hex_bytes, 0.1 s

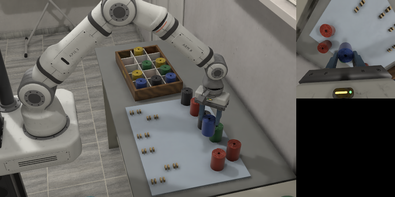R 213 875 1034, 1 100 0, -88 0 48, 49. Base. Camera 1804, -1 60 80, 100 1 0

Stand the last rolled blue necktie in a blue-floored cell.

7578D87AF80080080094A800800800
